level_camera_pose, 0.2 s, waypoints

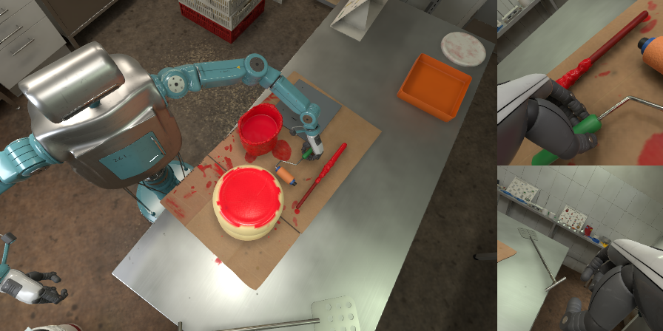R -483 851 -37, 43 90 1, 72 -34 -61, 17, tips 17 24 107, 17 70 108, 6 44 74. L 304 1127 492, -19 98 -2, -71 -13 69, 15, tips 15 -29 124, 22 -59 125, 4 -60 125. Base. Camera 1160, 3 93 36, 100 -4 0
R379713241543590501572466439017t500500500i500500500m500500500 L576782373481598498429487569015t500500500i500500500m500500500 B500500500

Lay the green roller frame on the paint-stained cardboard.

R379713241543590501572466439018i500499500 L576784373481598498429487569000t501480493i499514494m501507498
